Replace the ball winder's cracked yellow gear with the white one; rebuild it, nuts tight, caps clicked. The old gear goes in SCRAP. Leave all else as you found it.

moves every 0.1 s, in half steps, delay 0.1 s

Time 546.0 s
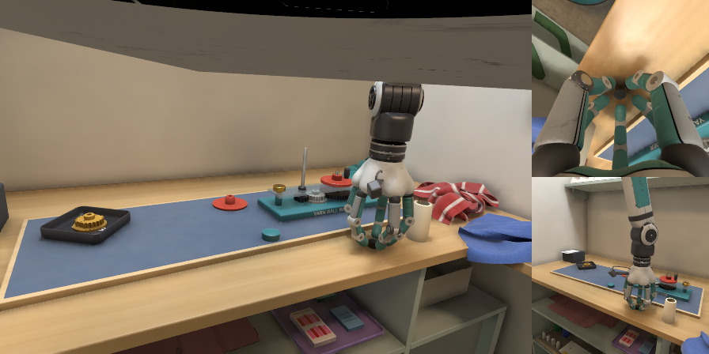C516 R554565393500600500484500599031t500477647i523492647m514520647r486519647l477493647e550409353

Rt500503500i497501499m498498499r502498499l503501499
Rt500506497i491503495m494492495r506492495l509503495
R500496498t500513492i482506488m489484488r511484488l518506488
R500480498t500518488i475508482m485478482r516478482l525508482
R500462500i476508483m485480483r515480483
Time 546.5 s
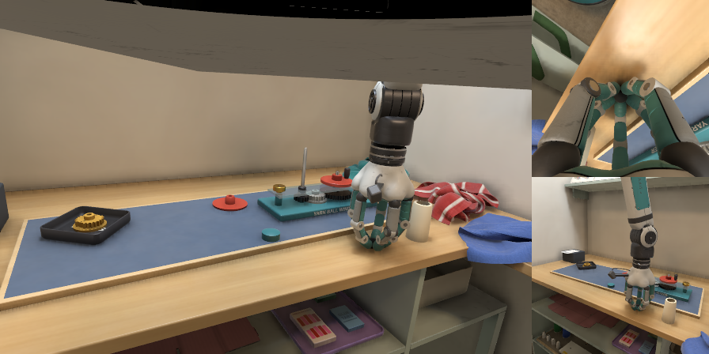C516 R554566393500600500484500599014t500486646i514495646m509512646r491512646l486496646e550409353

R499440508l523507484
R497426522
R491428551i477507484m485480483
R485436577
R482446591
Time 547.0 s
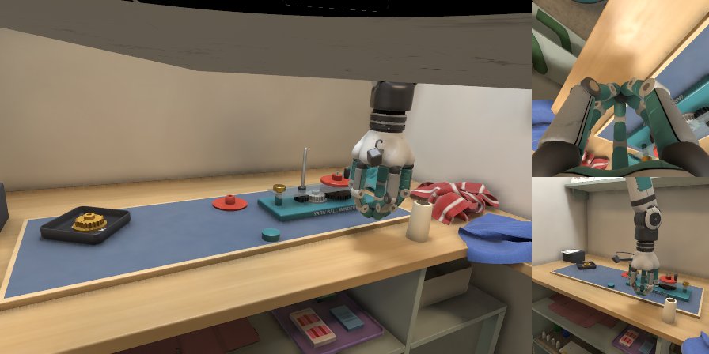C516 R553551398500600500484500599013t500486645i514496645m509512646r491511646l487496645e549400347

R482452597
R482454597
R482454597
R482458595
R484470589r516482483
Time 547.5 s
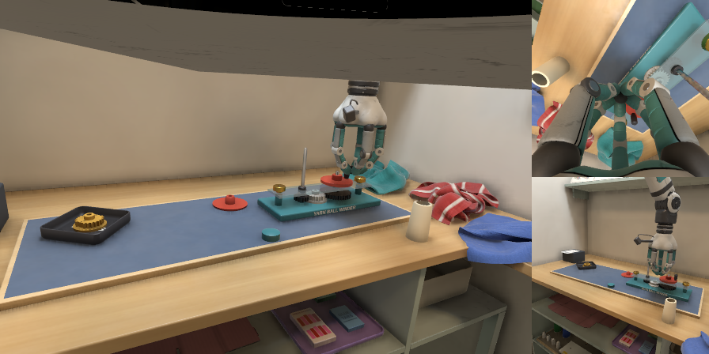C516 R548538425500600500484500599013t500486645i514495645m509512646r491511646l487496645e545405351

R488496569
R493520545
R497532520
R500532504
R502518496
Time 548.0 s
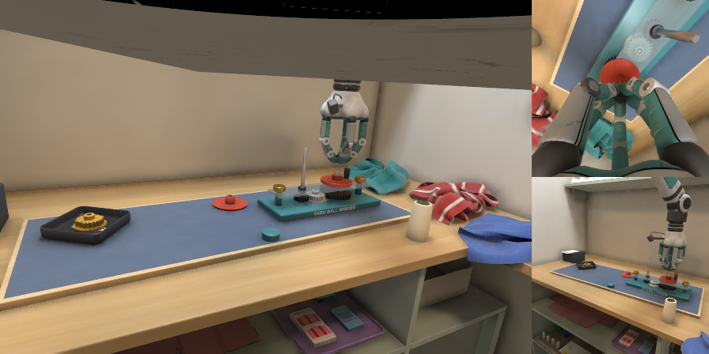C516 R544538441500600499484501599012t500486645i514495645m509512646r491511645l487496645e544417357

R502506496
hold
R502498498
Ri478509484r516482484l522506484
R504502498
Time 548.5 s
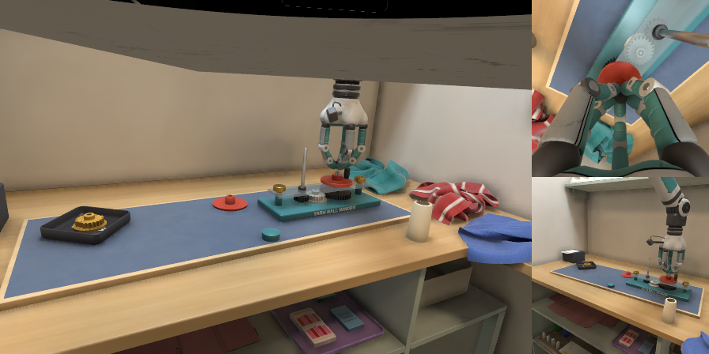C516 R544541441500600500484500599012t500486645i514495645m509512646r491511645l487496645e544419358

R504506498
R502512498
R502514500l522505485
hold
R502502498
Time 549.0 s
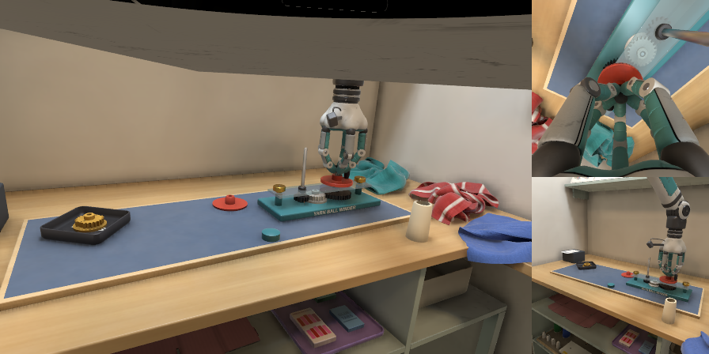C516 R545544441500600500484500599012t500487645i514495645m509512646r491511645l487496645e544420358

hold
hold
R502510498
R502522498
R502526500i478509484m484481483r517483484l521505486
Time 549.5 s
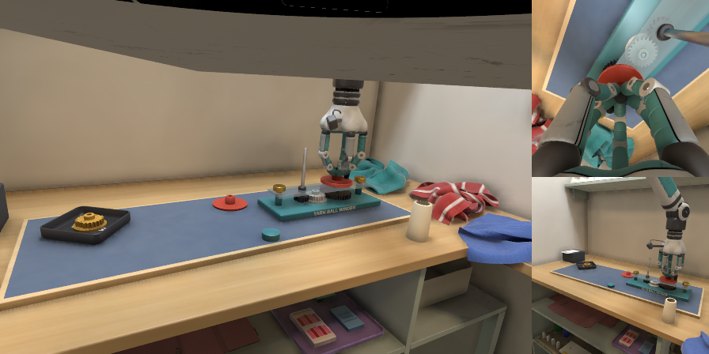C516 R545545441500600500484500599012t500487645i514495645m509512645r491511645l488496645e544421359

R500532498
R500532498i477509484m485481484r514481484l522507485
hold
hold
hold
R502516498
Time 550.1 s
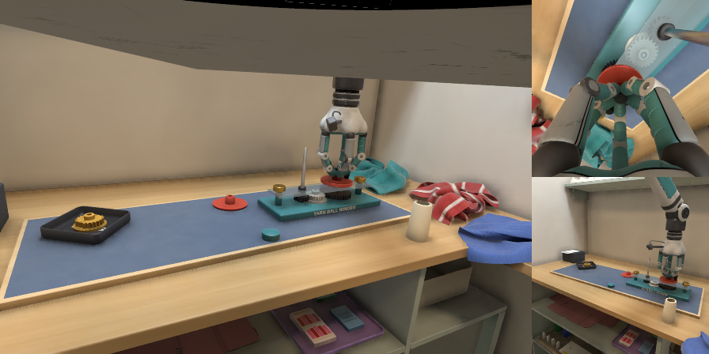C516 R545546441500600501484499599012t500486645i514494645m509511645r492511645l488496644e544423359

R502504498
R502496498
R502490498
hold
R500490498
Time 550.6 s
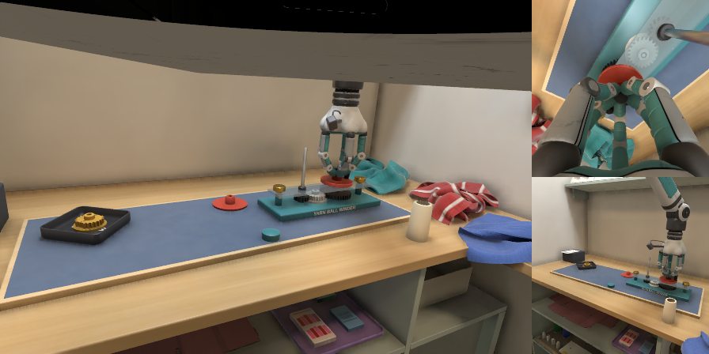C516 R545545441500600500484500599012t500486645i514494645m510511645r491511645l487496644e544422359

hold
hold
hold
R502492498500498500500t500508496i487505493m492490493r508490493l512504493
R502494498500496500500t500499500i499500500m500499500r500499500l501500500
R502496498i500500499m500501500r499500500l499500500
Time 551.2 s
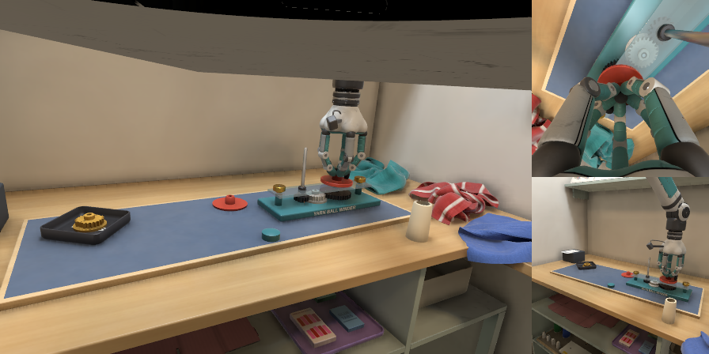C516 R545545441500600500483500599013t500486646i514494646m510512646r491511645l487496645e544421359

Ri500500499r500500499
Rt500500499i500500499m500500499r500500499l500500499
Ri500500499m500500499r500500499l500500499
Rt500495499i504499499m502503499r498504499l496499499
Rt500491500i508498500m504507500r496507500l491497500
Rt500492501r496507501l492497501
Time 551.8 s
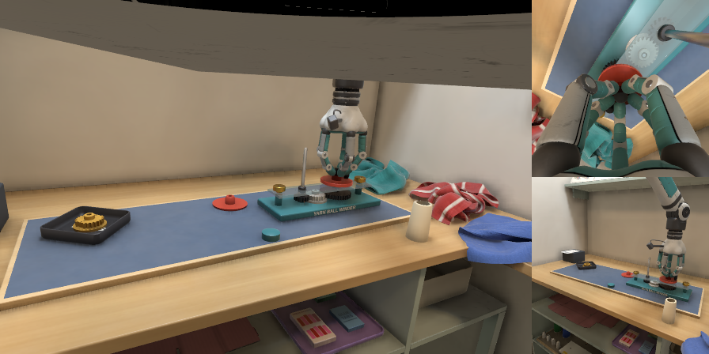C516 R545545441500600500482500598021t500481645i518493645m512515645r489514645l483495644e544421359

R500496498t500497501i504500501m502503501r498503501l496498502
R500482498t500497501i504499501m502504501r497504501l496498502
R500462498t500494501i506498501m504506501r496506501l494498501
R498432496t500490500i509497500m505508500r494508500l491497500
R490410495t500489500i510497500m506509500r494509500l489497500
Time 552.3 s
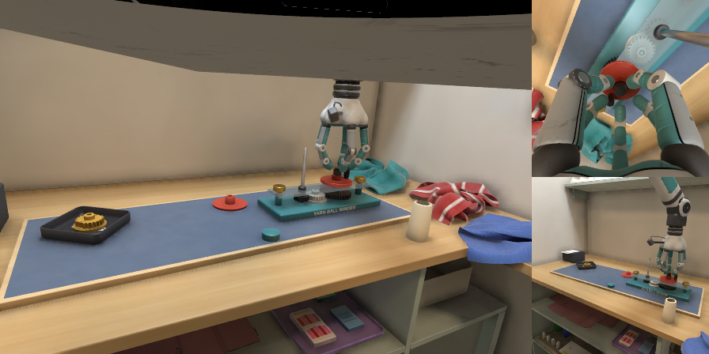C516 R545540441500600500482500598041t500471647i527491647m517523647r483523646l474491647e544419358

R471412492t500489500i511497500m507509500r493510500l488497500
R449432491t500491500i510497500m506508500r494508500l490497500
R429456488500502500500
R417476487r498503500
R405492482
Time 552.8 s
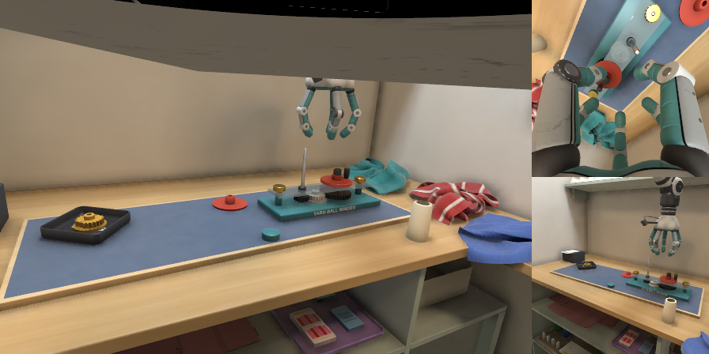C516 R532522439500600500483500599069t500457647i540487646m525534647r475534646l460487647e539407352

R395500483
R393516481
R397534483
R405550484
R413560484500502502500
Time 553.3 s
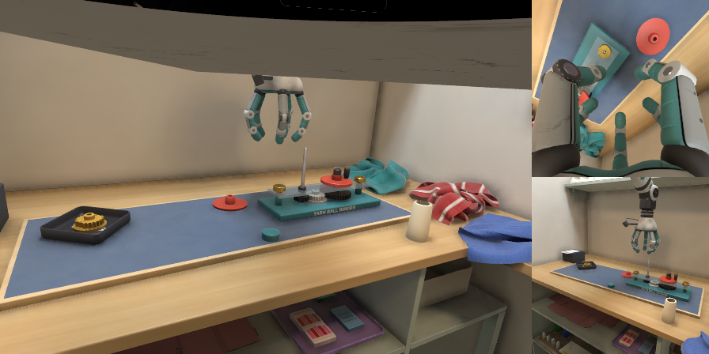C516 R504527435501600500483500599070t500457646i541487646m525535647r475535646l459487647e526408351

R417564483
R423562487
R441548490
R463530492
R486512495
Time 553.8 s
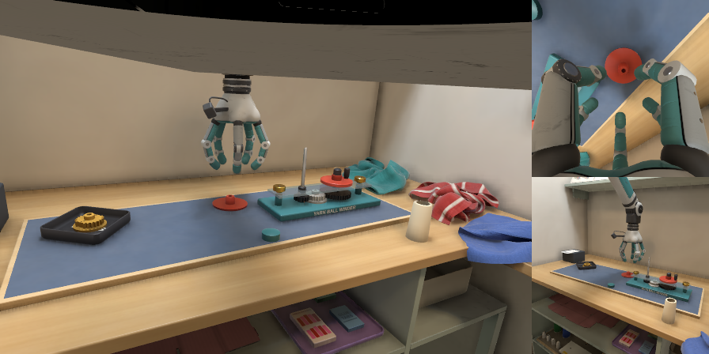C516 R484542432500600500484500599070t500457646i541487646m525535647r475535646l459487647e514420353

R498502496
hold
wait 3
R504496500
hold
hold
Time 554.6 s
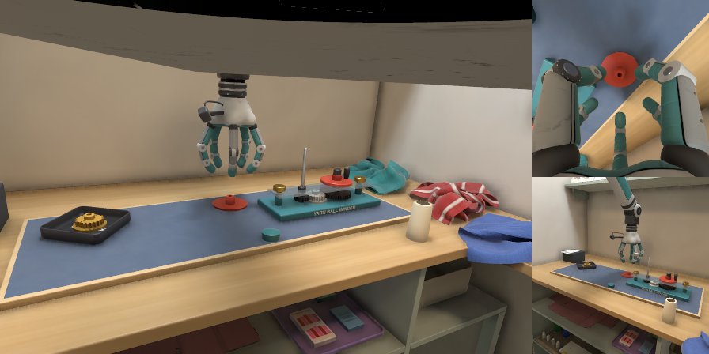C516 R483543432500600500484500599070t500457646i541487646m525535647r475535646l459487647e513422353

hold
R502514498t500503500i497501500m498497500r502498500l503501500
R502534496t500507500i494502500m496494500r504495500l506502500
R502562494t500510500i491503500m494492500r505492500l509503500
R502578494t500511500i490503500m493491500r506491500l511503500
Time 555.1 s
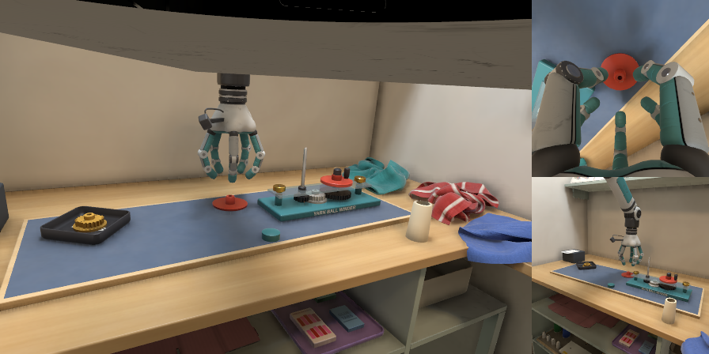C516 R483548431500600500484500599061t500462647i537488646m523531647r477532646l463488647e513424354

R502570496t500511500i489504500m493491500r507491500l511504500
R502546498t500510500i489504500m493491500r507491500l511504500
R504520498t500510500i489504500m493491500r507491500l511504500
Rt500511500i489503500m493490500r507490500l512503500
Rt500511500i489503500m493490500r507490500l512503500
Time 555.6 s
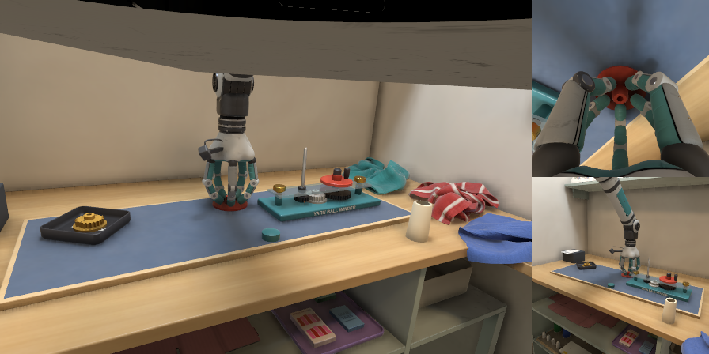C516 R483562431500600500484500599028t500479647i522493647m513518647r487519647l479493647e512435356

Rt500505500i495501499m498498499r503496499l504501499
R502500498t500505496i493502495m495493494r504495495l507503494
R502500498t500510492i486504490m491487489r507490491l514505489
R502496498t500512491i483505488m488483487r510486489l518505488
R502488498i484505490m489484489r509487491l517505490
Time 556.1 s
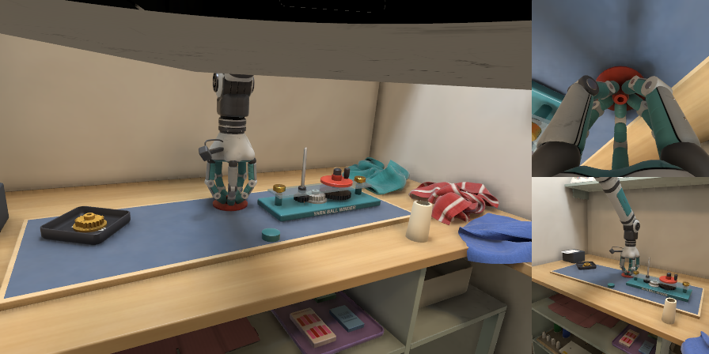C516 R483562431500600500484500599017t500483646i516495646m510514646r491513645l484495646e512435356

R502482498r509488491
R502476498t500511494i485504491l516506490
R502474498
R502480498
hold
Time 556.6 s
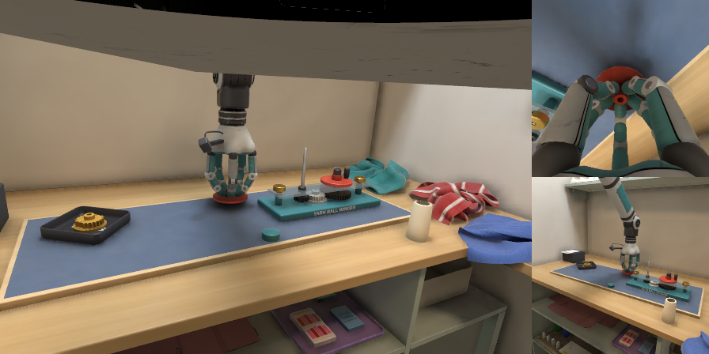C516 R483557431500600500484500599017t500484645i516495645m510514646r491513645l484495645e512432356

hold
hold
R510486497
R520472499
R536450498
R548432497
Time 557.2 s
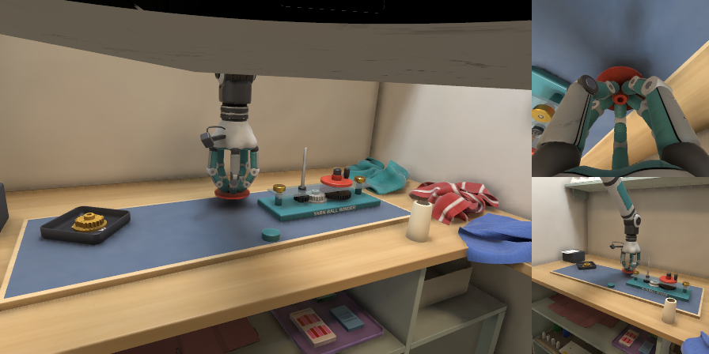C516 R485554431500600500484500599017t500483645i516495645m510514646r491513645l484495645e513428355

R556420496m490484489r508489492
R560418496
R560416496
R562416496
R564420496
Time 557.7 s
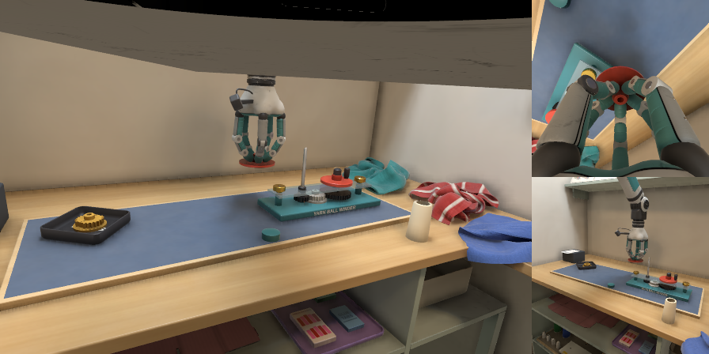C516 R499535431500600500484499599017t500484645i516495645m510514646r491513645l484495645e521411351

R570426496
R576444495
R578468497
R566498496
R546520497
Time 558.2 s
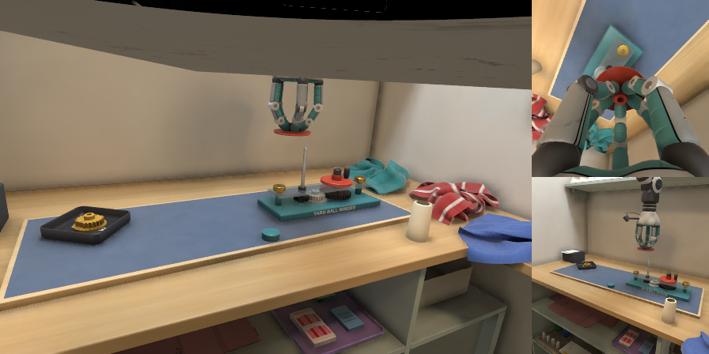C516 R517519430500600500484500599017t500484645i516495645m510514646r491513645l484495645e531399346

R524530496
R508528499
R502516498i484503490l516507490
hold
hold
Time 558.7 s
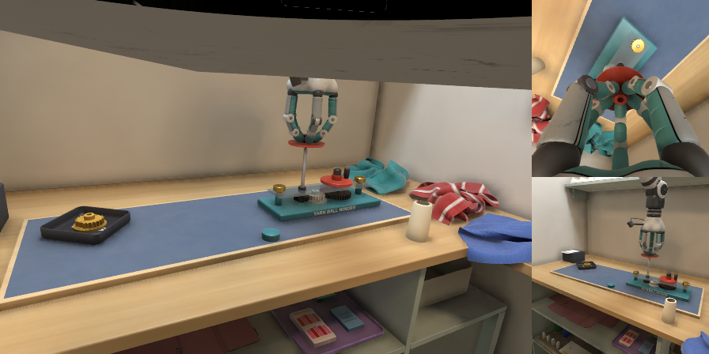C516 R523525430500600500484500599017t500483645i516495645m510514646r491513645l484495645e534401348

R502498498
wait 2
R502500498
R502506498
R502512500
R502514500
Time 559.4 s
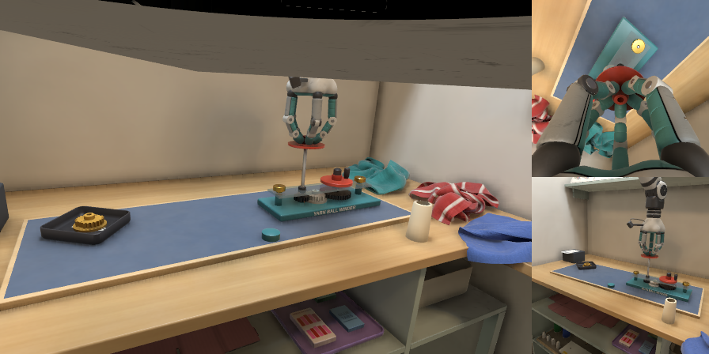C516 R523526430500600500484500599017t500483645i516495645m510514646r491513645l484495645e534402348

R502510498t500512493i484503491m490484488r507490493l516506490
hold
hold
hold
R502512498
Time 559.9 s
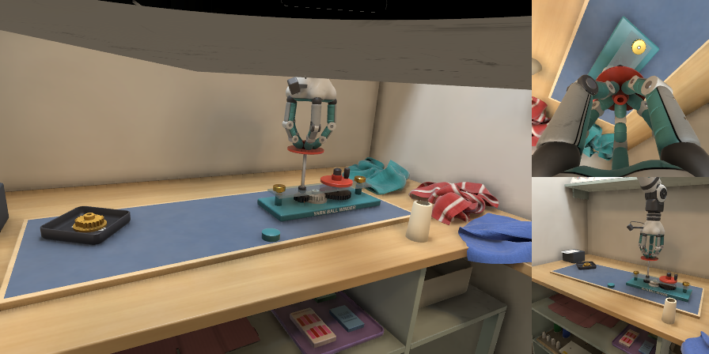C516 R523528430500600500484500599017t500483645i516495645m510514645r491513645l484495645e534403349

R502530498
R502558498
R502578498
R502576498
R502556498
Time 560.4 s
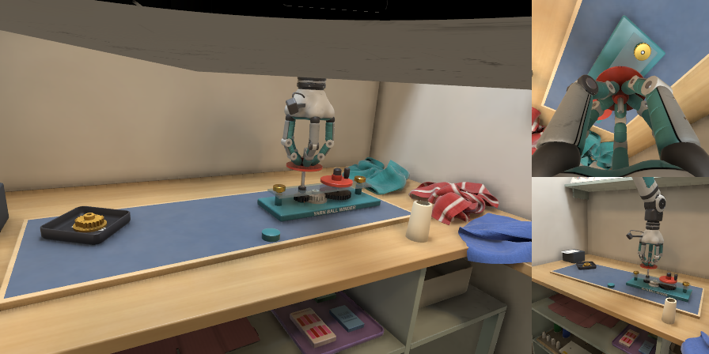C516 R523540430500600500484500599017t500483645i516495645m510514645r491513645l484495645e533410353

R502532498
R502516498
hold
R502500498
hold
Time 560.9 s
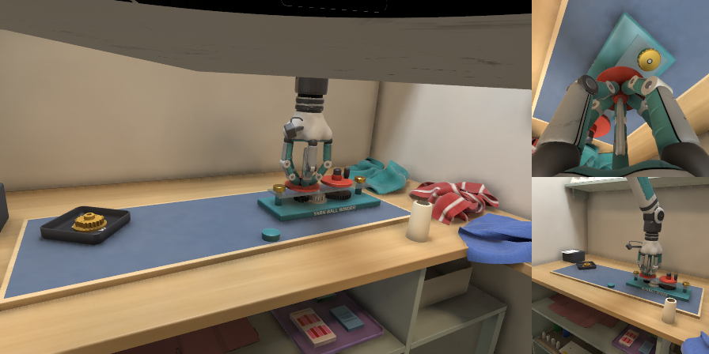C516 R523549430500600500484500599017t500484645i516495645m510514645r491513645l484495645e533416356

hold
R502500498500498500500t500506497i492502496m494492495r503495497l509503496
R502500498500496500500t500501500i499500500m500499500r500499500l501500500
Rt500499500i501500500m500501500r500501500l499500500
hold
Rt500499499i500500499m500500499r500501499l499500499
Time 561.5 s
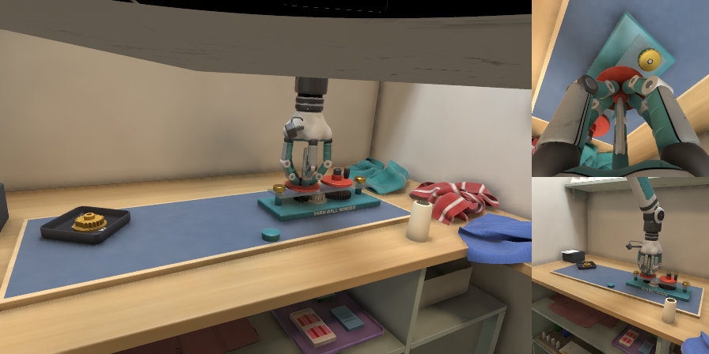C516 R523549430500600500482500598020t500482646i518494646m511515646r490514645l483494646e533416356

Rt500499500i501499500m501501500r499501500l499500500
Rt500495500i505498500m503504500r497504500l495499500
Rt500492501i508497501m505507501r496506501l492498501
Rt500490501i509497501m506507501r496505501l491497501
R502498498m505506501
R502486496t500491501i508497501m506507501r496505501l491497501
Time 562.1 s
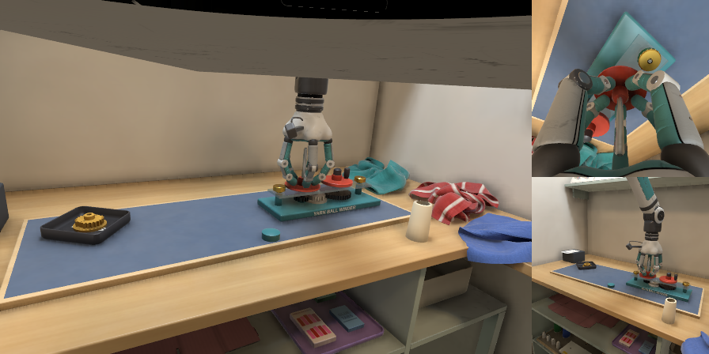C516 R523549430500600500482500598034t500474646i525492646m515521646r486519646l476492646e533416356

R502466496t500489501i511496501m507510501r494508501l489496501
R502434498i509497500m505507500r494509500
R502410498t500494500i507498500m504506500r494509500l493497500
R504398498t500494500i507498500m504506500r494509500l493498500
R506402498t500492500i509497500m505508500r493509500l491497500
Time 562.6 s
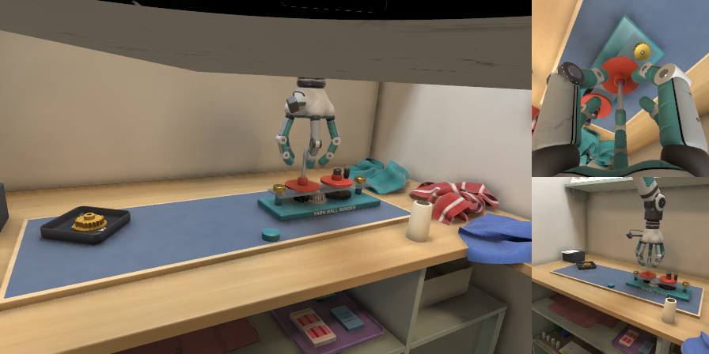C516 R523534430500600500482500598060t500461647i537488646m523531646r479530646l463488647e533408352

R519424491t500490500i510497500m506509500r493509500l490497500
R537452484t500489500i511497500m506509500r493509500l489497500
R564484472t500489500i511497500m507509500r493509500l489497500
R584508463t500491500i509497500m506508500r494508500l491497500
R594522458500502500500
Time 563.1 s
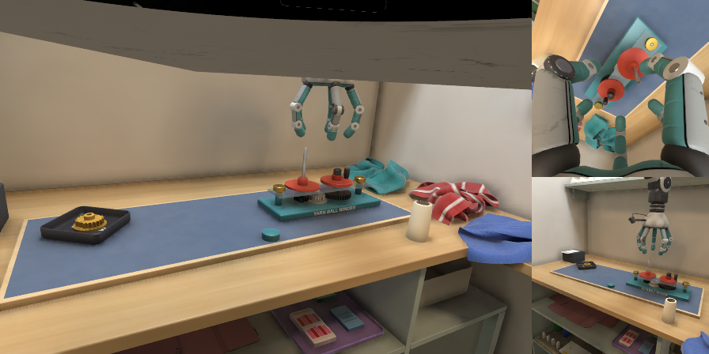C516 R533521426500600500482500598092t500445647i552483647m532544647r468544647l448484647e537396345

R595528456
R594532458
R594534458
R593536456
R594534458500502500500
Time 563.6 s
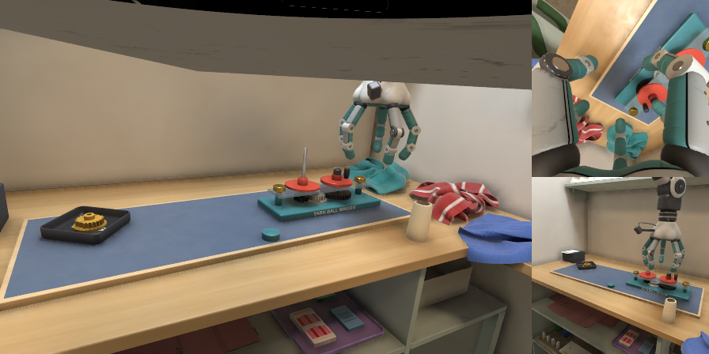C516 R558529415500600500483500599101t500442647i555482647m534547646r466547646l445482647e549394343

R590532458
R584530461
R562522472
R541514481
R519506489
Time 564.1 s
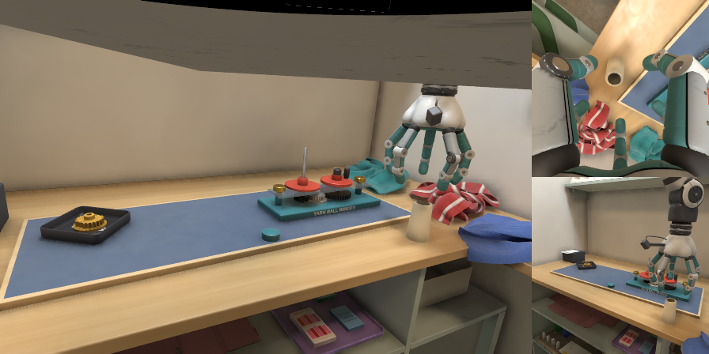C516 R578537406499600500484500599101t500442647i555482647m534547646r466547646l445482647e561396342

hold
hold
hold
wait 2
R498500498
hold
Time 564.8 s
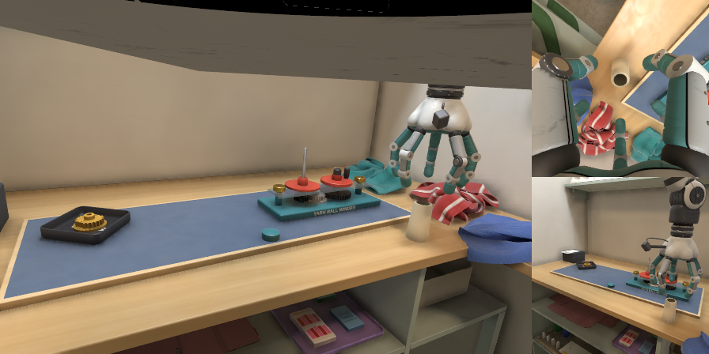C516 R580538405500600500484500599101t500442647i555482647m534547646r466547646l445482647e562396342

R498498498
hold
R500498498
R500502498t500502500i498501500m499499500r501498500l502500500
R502512498t500505500i495502500m497496500r503496500l505502500
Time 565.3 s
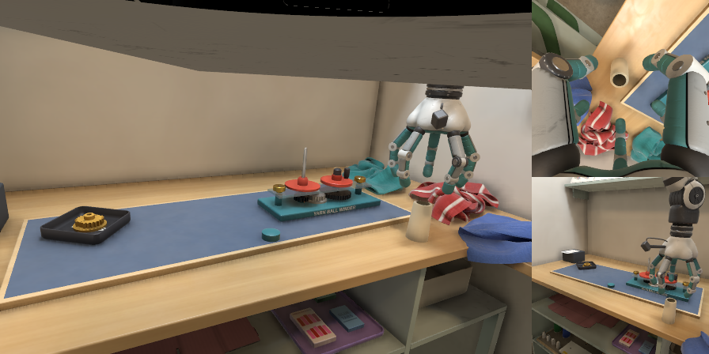C516 R580538405500600500484500599101t500442647i555482647m534547646r466547646l445482647e562396342

R502528498500502500500t500509500i492503500m495493500r505493500l508503500
R502556498t500510500i490503500m494491500r506491500l510503500
R502582498t500511500i489503500m493491500r507491500l511503500
R502592498t500511500i489503500m493490500r507490500l511503500
R500588498t500511500i489504500m493490500r507490500l511504500
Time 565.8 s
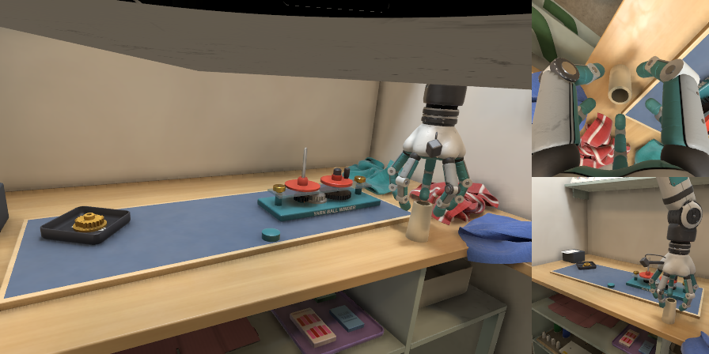C516 R580552405500600500485500599075t500455647i543486647m527537647r473537647l457486647e564404348

R500566498t500511500i489504500m493490500r507490500l511504500
R500540498t500511500i489504500m493491500r507491500l511504500
R500516498t500511500i489504500m493491500r507491500l511504500
R500504496t500511500i489504500m493491500r507491500l511504500
Rt500511500i488504500m493490500r507490500l512504500
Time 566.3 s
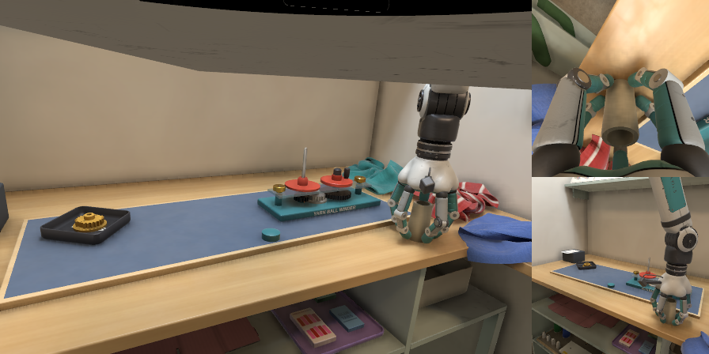C516 R580565405500600500485500599040t500473647i527492647m517523647r483523647l473491647e565416353

Rt500502499i498500499m497496499r501498499l505501499
Rt500505496i493502495m496494495r505493495l507502495
R500500498t500510494i487504492m492489492r508488492l513504492
R500494500t500512494i483505491m490487491r510486491l516506491
R500484500i484505492
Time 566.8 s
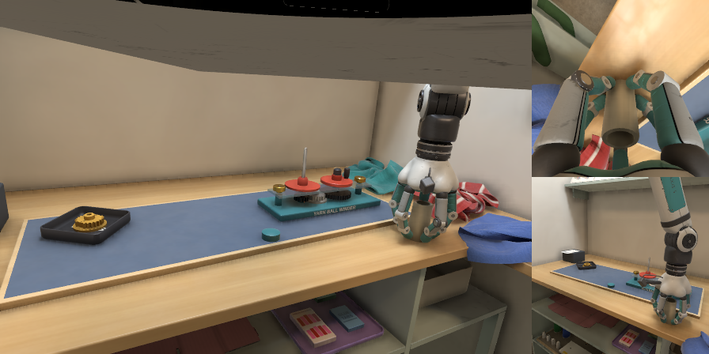C516 R580565405500600500485500599035t500475647i525492647m515521647r485521647l476492647e565416353

R500476498m491488493
R500468496
R502462498r509487493
R502472498
hold
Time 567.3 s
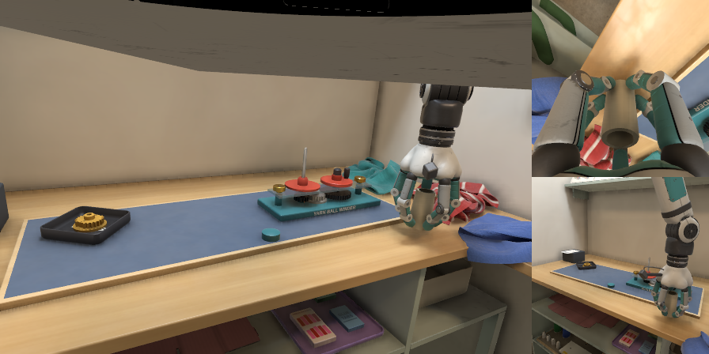C516 R580558405500600500484500599035t500475647i525492646m515521646r485521647l476492647e565411351

hold
hold
R488490503
R475478510
R453460519
R438446526
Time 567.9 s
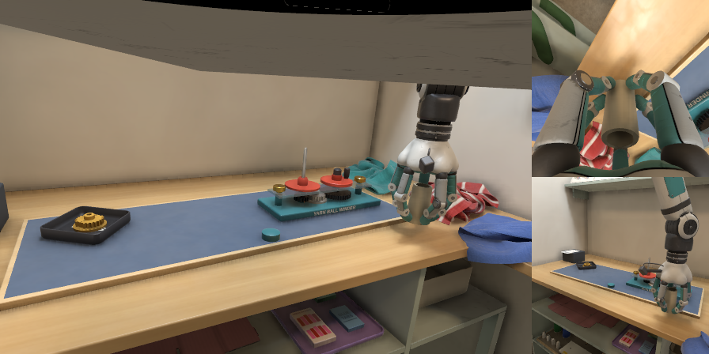C516 R577556406500600500484500599035t500475647i525492646m515521646r485521647l476492647e563409350

R426440531
R422436531
R422436533
R424436533
R424436533
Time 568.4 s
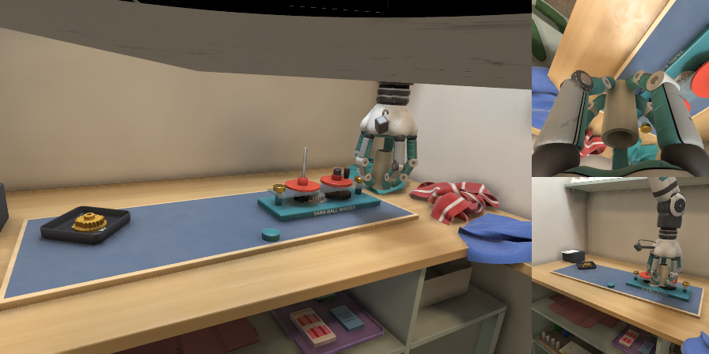C516 R558540414500600500485500599035t500475647i525492646m515521646r485521647l476492647e551401348

R422436533
R422436533
R422438533
R422446533i485505493m492487493r508486492
R426458531
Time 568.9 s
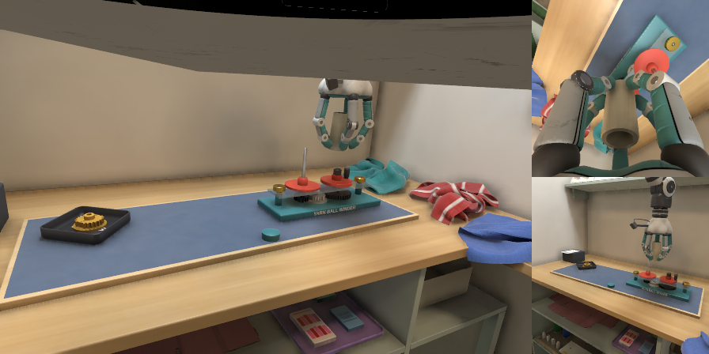C516 R537524424500600500485500599035t500475647i525492646m515521646r485521647l476492647e540396345

R441488524
R461516517
R482530507
R496530502
R502518498
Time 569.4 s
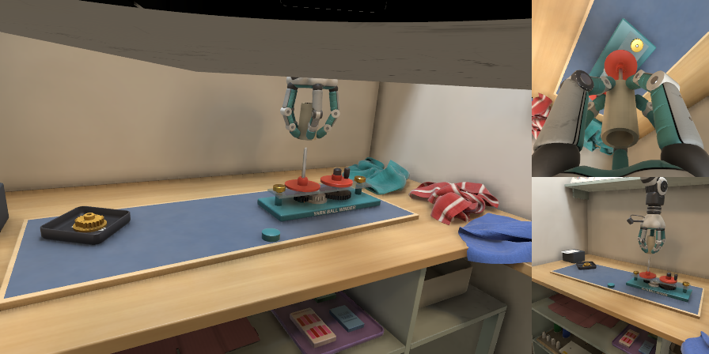C516 R523523430500600500485500599035t500475647i525492646m515521646r485521646l476492647e534400347

hold
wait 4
R504498498
hold
R504498498
hold
